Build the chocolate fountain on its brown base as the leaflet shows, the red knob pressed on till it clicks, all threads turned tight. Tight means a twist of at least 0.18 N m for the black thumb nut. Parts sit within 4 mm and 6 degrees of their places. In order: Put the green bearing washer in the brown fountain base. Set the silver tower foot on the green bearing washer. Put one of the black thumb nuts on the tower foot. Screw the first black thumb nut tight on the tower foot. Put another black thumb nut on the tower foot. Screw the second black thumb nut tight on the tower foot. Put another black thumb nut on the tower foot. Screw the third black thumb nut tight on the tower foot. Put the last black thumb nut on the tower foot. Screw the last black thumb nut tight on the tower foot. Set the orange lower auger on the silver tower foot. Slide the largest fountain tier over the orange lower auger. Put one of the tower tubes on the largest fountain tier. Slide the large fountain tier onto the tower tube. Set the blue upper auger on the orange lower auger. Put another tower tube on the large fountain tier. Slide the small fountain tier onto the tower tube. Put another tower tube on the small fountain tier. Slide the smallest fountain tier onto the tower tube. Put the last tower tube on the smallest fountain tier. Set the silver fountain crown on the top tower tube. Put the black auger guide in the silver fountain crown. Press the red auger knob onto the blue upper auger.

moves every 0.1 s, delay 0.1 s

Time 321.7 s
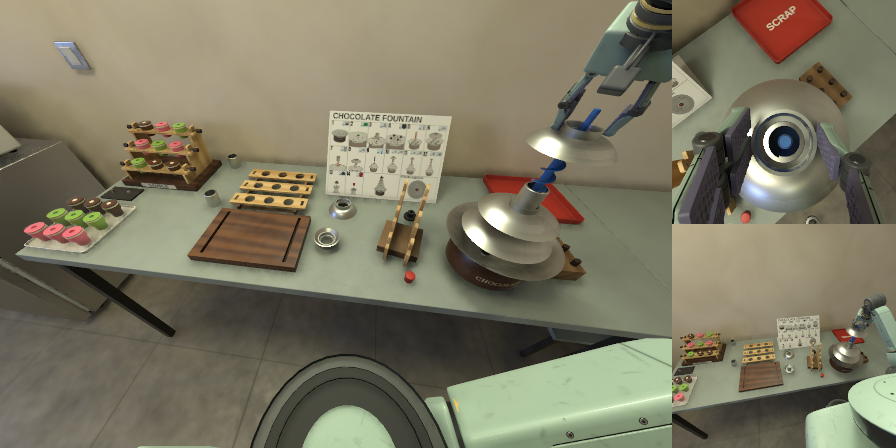C545 R605536348537586534567500426054e583540258

R499512500
R500511500
R500511500
R500512500e502502493
R500515499e501498488
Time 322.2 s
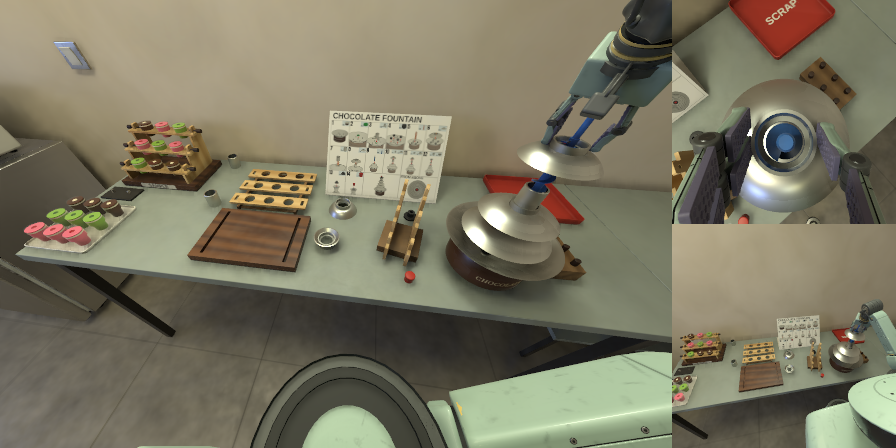C545 R605543349537586534567500426054e586545256

R500518499e502503489
R500523499e504510491
R500527500e506515493
R501526499
R500523499
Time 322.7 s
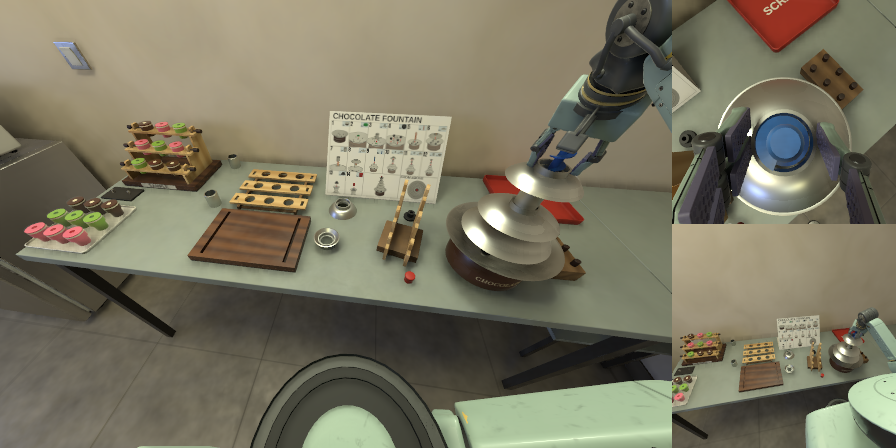C545 R605556348537586534567500426054e587549251

R500517500
R500510500
R500507499
R500506499
R500504500
